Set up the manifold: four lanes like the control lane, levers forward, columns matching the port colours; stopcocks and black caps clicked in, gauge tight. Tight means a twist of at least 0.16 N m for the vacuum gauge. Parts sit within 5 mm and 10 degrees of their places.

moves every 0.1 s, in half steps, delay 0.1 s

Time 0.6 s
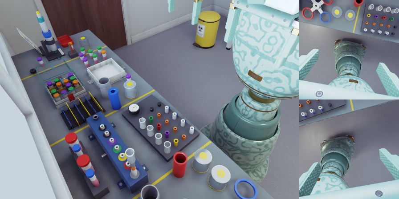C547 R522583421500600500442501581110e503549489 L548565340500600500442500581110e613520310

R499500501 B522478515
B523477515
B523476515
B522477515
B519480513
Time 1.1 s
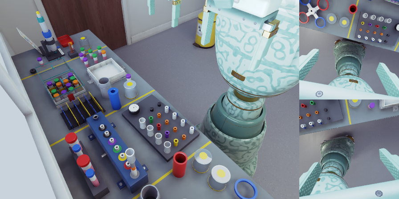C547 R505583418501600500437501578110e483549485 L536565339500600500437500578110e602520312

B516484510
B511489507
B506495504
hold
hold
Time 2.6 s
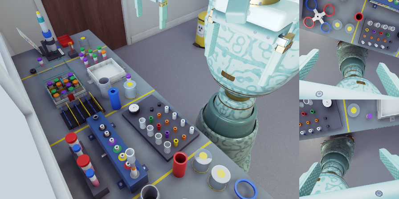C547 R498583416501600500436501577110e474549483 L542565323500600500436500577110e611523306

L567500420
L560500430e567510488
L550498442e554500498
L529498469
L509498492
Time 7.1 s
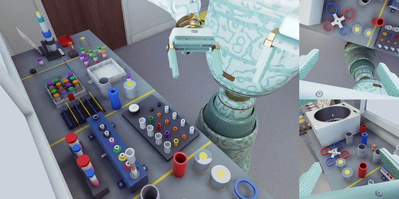C547 R526592351502550414400494494110e473552448 L556565307500600500436500577110e626526303

R467564541537560469500
R471558548533558476500e507498470 L501498501
R473548549530554482500e507502473
R478542549526548486500e507500476
R480534548523544492500e507494479
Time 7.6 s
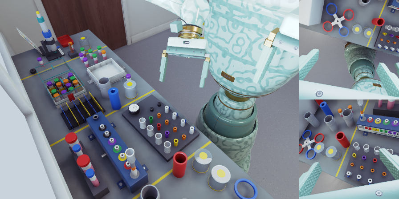C547 R518606362478573435410510542110e474552443 L556565307500600500436500577110e626526303

R484526547520538495500e509494480
R485520542517534497500e506498483
R488516537514528500500e507500482
R488510531511524503500e504502484
R493506527508520503500e506498486
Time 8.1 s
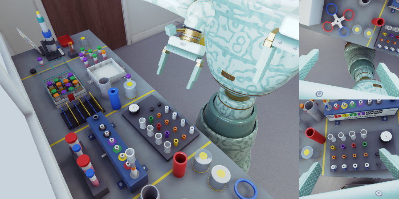C547 R514613374462583458430504571110e476552437 L556565307500600500436500577110e627526302

R496504521507514501500e503498492
R496502516504510501500e503500494
R496502510503508500500e500502497
hold
R501498501501500501500
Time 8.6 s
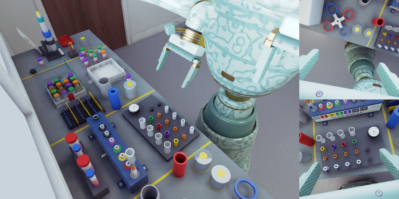C547 R513614377458584465437501577110e476552436 L556565307500600500436500577110e626526303

hold
hold
R500500500
R504510493500500500460
R519532479500500500460
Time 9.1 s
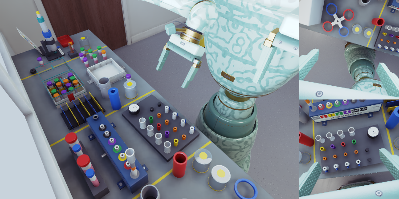C547 R513614377458584465436500577105e477551435 L556565307500600500436500577110e626526303

R531552464500500500460
R537564452500500500460
R540570449500500500476
R543574449e537568441
R543574449
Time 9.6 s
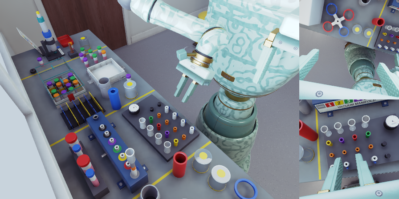C547 R523632364458584466437499577025e485565417 L556565307500600500436500577110e626526303

R541576451
R536574456
R524566471
R514550486499498499500
R506524497
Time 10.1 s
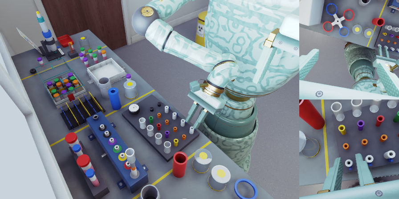C547 R531651354458584466436499577025e495581409 L556565307500600500436500577110e626526303

hold
hold
hold
hold
R500512500
R501526499
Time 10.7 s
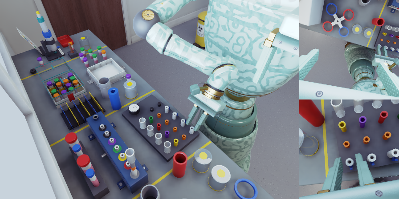C547 R531652354458584465436500577025e495582409 L556565307500600500436500577110e627526303

R503532500
R501526501
R501514501
hold
hold
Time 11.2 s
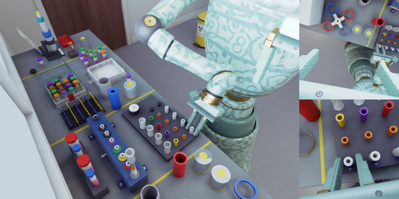C547 R531658354458584465436500577025e496586409 L556565307500600500436500577110e627526303

hold
R499498501500500500475
hold
hold
hold
R500490500
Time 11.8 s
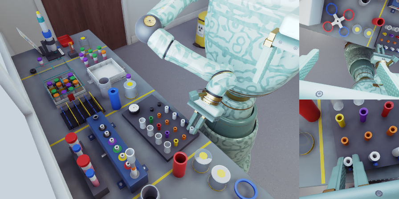C547 R531658354458584465436500577014e496586410 L556565307500600500436500577110e626526303

R500470500
R494448497
R483432489
R463436474500502500500
R438458460500504500500
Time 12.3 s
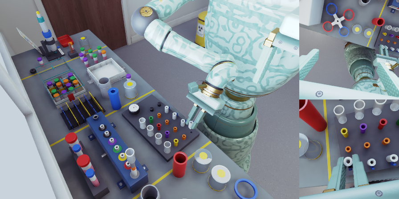C547 R527645351458584466436500577014e492577410 L556565307500600500436500577110e627526303

R423478450499504501500
R417488447499502501500
R418492448499502501500
R417492447499504501500
R418492446
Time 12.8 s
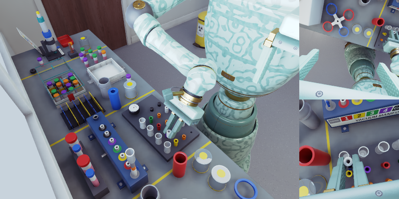C547 R505641337457584467439500580014e489576414 L556565307500600500436500577110e627526303

R418492446499502501500
R420494447499502501500e510500487
R418496446499504501500e519500479
R426500450
R438506457
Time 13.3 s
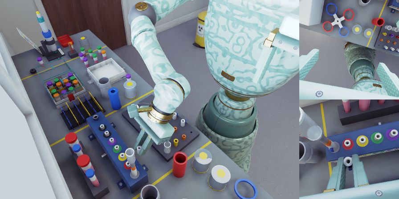C547 R485640324456584469442500581014e491577411 L556565307500600500436500577110e626526303

R461506471
R483504489
hold
hold
hold
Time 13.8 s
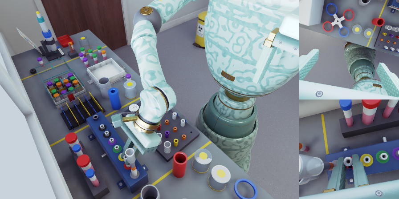C547 R477641319455584468442500581014e495579408 L556565307500600500436500577110e626526303

hold
R501504501501500499500
R503510500
R503516500500500497500
R503520500
R500526500
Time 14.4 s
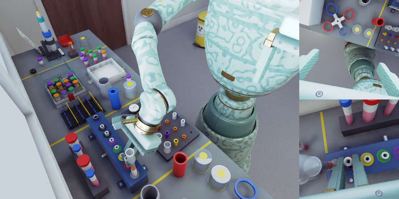C547 R478643319456584469442500581014e496580407 L556565307500600500436500577110e626526303

R500528500
R500530500
hold
hold
hold
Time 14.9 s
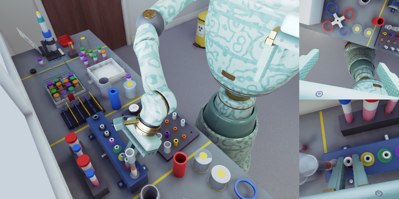C547 R478644319455583468442500581014e497582407 L557565307500600500436500577110e626526302

R500514500501500499500
R501502501
R501498501
R501498501500500500500
hold
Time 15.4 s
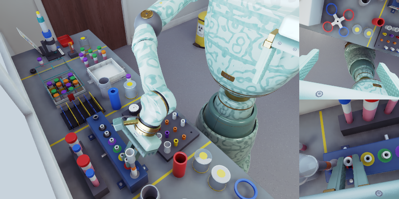C547 R477644319456584468442500581014e496581408 L556565307500600500436500577110e627526303

hold
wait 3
R501496501
hold
hold
hold
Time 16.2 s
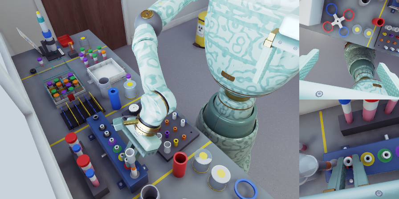C547 R478644319456584468442500581014e496581408 L556565307500600500436500577110e626526303

R501496501500500500511
hold
hold
hold
R508488509
R525468520e479474515
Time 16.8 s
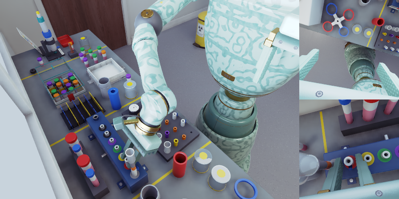C547 R478644319455584468442500581025e495581408 L556565307500600500436500577110e626526303

R542466537e470470524
R559486554500498500500e467482532
R567506566501496499500e470494532
R570516569
R570520569501498499500
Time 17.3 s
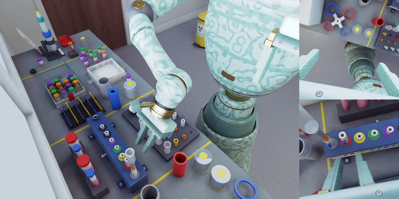C547 R490639330456583467440500580025e488576415 L556565307500600500436500577110e627526302

R570522569501496499500
R570524569
R570524569501498499500e497506506
R570524569503496500500
R570522569503496500500
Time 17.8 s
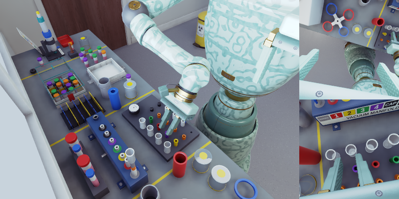C547 R510646350457584465438501578025e485579419 L556565307500600500436500577110e627526302

R566524564
R555524553
R536518534
R517508514
hold
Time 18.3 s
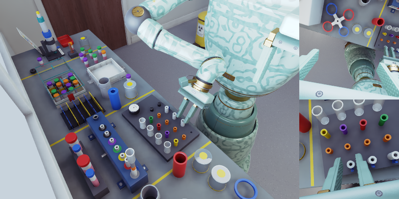C547 R524651363458584465437500577025e488583418 L556565307500600500436500577110e627526303

R501500501
hold
R500508500
R500522500
R499530501
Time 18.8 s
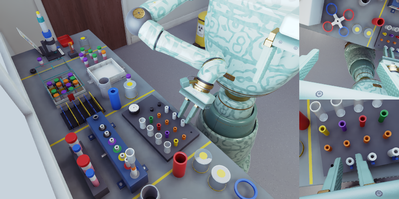C547 R524653363458584466437500577025e488584418 L556565307500600500436500577110e627525303

R499530501
R501522501
hold
hold
hold
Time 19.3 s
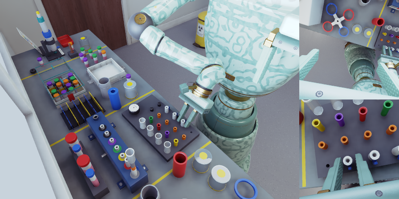C547 R524658363458584466437500577025e489588418 L556565307500600500436500577110e627526303

R500498500500500500475
hold
hold
hold
R500490500
R500470500
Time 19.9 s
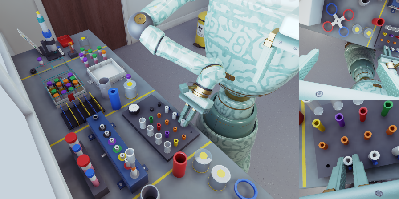C547 R524658363458584466437500577014e489587418 L556565307500600500436500577110e627526303

R494450497e489460497
R483432489
R463436474
R442458458500502500500
R427476448500504500500
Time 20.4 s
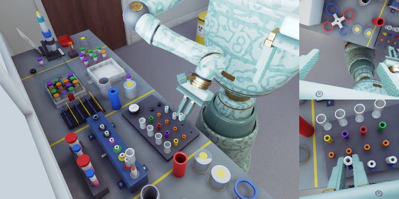C547 R520645360458584466437500577014e486578419 L556565307500600500436500577110e627525302

R423486447499504501500
R421490446499504501500
R421492446500504500500
R423492444499504499500
R423492444
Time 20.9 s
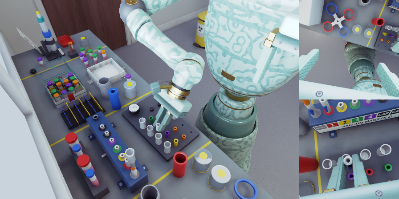C547 R499640345457584468440499580014e483576422 L556565307500600500436500577110e627525303

R423494444499502501500
R421496446499504501500
R428500450e519504473
R441506457e520504475
R461506471
